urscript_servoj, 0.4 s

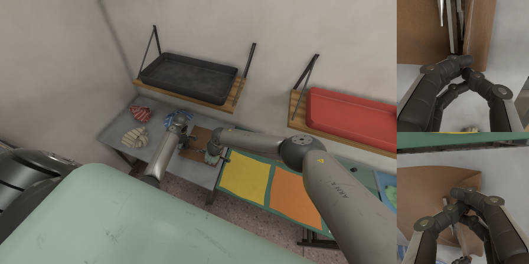R joints 69 -9 -119 63 -52 -17 -17, 490 100 51, 18 6 -98, -98 0 -18, 0, tips 0 -4 143, 23 -8 141, 0 11 150, -23 -4 143. L joints 10 1 9 82 -8 -96 -1, 501 295 54, -8 0 -100, -100 0 8, 0, tips 0 7 145, 23 5 143, 0 -9 148, -23 6 143. Torso joints 870. Base. Head 23 54. Camera 122 30 846, 53 22 -82, 39 -92 0
servoj([1.2006, -0.1536, -2.0724, 1.0976, -0.9053, -0.2937, -0.2966]) # right
rq_move(255) # right
set_thumb([0.000, -0.004, 0.143]) # right
set_index([0.023, -0.008, 0.141]) # right
set_middle([0.000, 0.011, 0.150]) # right
set_ring([-0.023, -0.004, 0.143]) # right
servoj([0.1739, 0.0260, 0.1496, 1.4244, -0.1316, -1.6764, -0.0178]) # left
rq_move(255) # left
set_thumb([0.000, 0.007, 0.145]) # left
set_index([0.023, 0.005, 0.143]) # left
set_middle([0.000, -0.009, 0.148]) # left
set_ring([-0.023, 0.006, 0.143]) # left
set_torso([0.870])
set_base([0.000, 0.000, 0.0000])
set_head([0.3971, 0.9499])

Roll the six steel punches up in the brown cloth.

servoj([1.1802, -0.1723, -2.0852, 1.0217, -0.8810, -0.2641, -0.3366]) # right
set_thumb([0.000, 0.013, 0.132]) # right
set_middle([0.000, -0.011, 0.140]) # right
set_ring([-0.023, -0.008, 0.141]) # right
servoj([0.2091, 0.0353, 0.1383, 1.3499, -0.1268, -1.6367, -0.0131]) # left
set_thumb([0.000, -0.008, 0.136]) # left
set_index([0.023, 0.005, 0.142]) # left
set_middle([0.000, 0.005, 0.143]) # left
set_ring([-0.023, 0.007, 0.143]) # left
set_base([0.000, 0.000, -0.0001])
set_head([0.3946, 0.9482])
